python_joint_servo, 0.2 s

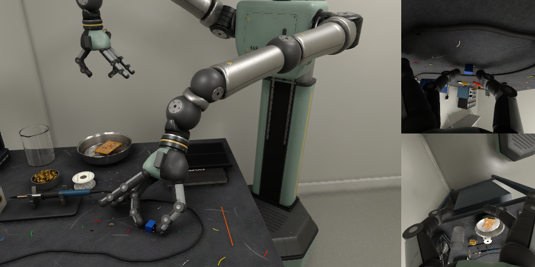R joints 129 30 -137 68 -81 39 -4, 625 -361 176, 0 0 -100, -50 86 0, 55, tips 0 -37 134, 23 102 129, 0 36 136, -23 100 132. L joints 83 -5 -76 11 -42 -31 14, 897 145 21, 66 17 -73, -30 95 -4, 30, tips 0 25 145, 23 -103 129, 0 -23 146, -23 -101 131. Torso joints 655. Camera 1200 501 433, -72 -55 -43, -61 79 0
right.servo_j([2.248, 0.529, -2.392, 1.180, -1.410, 0.686, -0.064])
right.gripper.move(0.055)
right.move_thumb(0.000, -0.037, 0.134)
right.move_index(0.023, 0.102, 0.129)
right.move_middle(0.000, 0.036, 0.136)
right.move_ring(-0.023, 0.100, 0.132)
left.servo_j([1.453, -0.084, -1.330, 0.185, -0.730, -0.533, 0.246])
left.gripper.move(0.030)
left.move_thumb(0.000, 0.025, 0.145)
left.move_index(0.023, -0.103, 0.129)
left.move_middle(0.000, -0.023, 0.146)
left.move_ring(-0.023, -0.101, 0.131)
torso.move(0.655)

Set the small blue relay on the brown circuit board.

right.servo_j([2.246, 0.531, -2.391, 1.181, -1.407, 0.684, -0.063])
right.gripper.move(0.056)
right.move_thumb(0.000, -0.038, 0.134)
right.move_ring(-0.023, 0.104, 0.128)
left.servo_j([1.438, -0.070, -1.290, 0.211, -0.715, -0.572, 0.221])
left.move_index(0.023, -0.102, 0.130)
left.move_middle(0.000, -0.023, 0.147)
left.move_ring(-0.023, -0.103, 0.129)
torso.move(0.657)
